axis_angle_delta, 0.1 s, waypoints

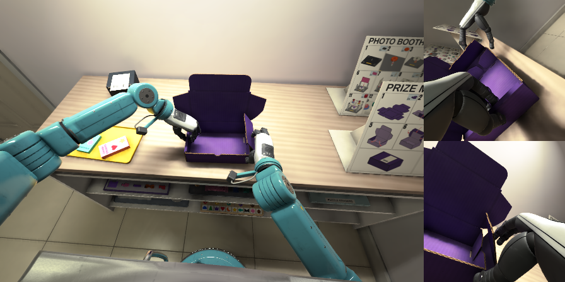R 480 -100 82, 50 14 -85, 85 -25 46, 66, tips 15 6 125, 21 88 125, 4 87 125. L 522 119 51, 7 -1 -100, -5 100 -1, 3, tips 15 -36 123, 22 -53 125, 3 -54 124. Base. Head 5 54. Camera 151 5 564, 58 5 -81, 8 -100 0

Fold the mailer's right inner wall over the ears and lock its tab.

right position: 0.1 0.1 0.0; rotation: 0.09 0.67 0.74 0.6; gripper: 6.6; thumb: 0.0 0.0 0.0; index: -0.1 0.0 0.0; middle: -0.1 0.0 0.0
left position: -0.2 0.2 -1.0; rotation: 0.62 0.73 -0.29 0.7; gripper: 0.0; thumb: 0.4 -3.6 -1.9; index: -0.3 2.3 -1.3; middle: 0.2 1.0 -0.5
base: 0.0 0.1 0.0
head: -0.8 0.2
